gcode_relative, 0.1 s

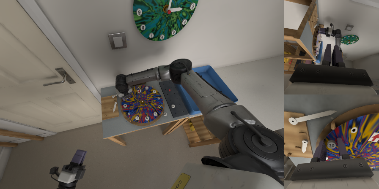R 556 -211 38, 0 0 -100, -21 -98 0, 33. L 418 163 118, 57 -82 2, -1 1 100, 8. Base. Head -43 59. Camera 209 -46 692, 37 -35 -86, -69 -73 0

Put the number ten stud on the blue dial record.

T1 G91 G1 X0.1 Y0.1 Z0.8 A0.0 B0.0 C0.0 S35.4
T2 G91 G1 X0.0 Y0.0 Z0.0 A0.0 B0.0 C0.0 S9.0
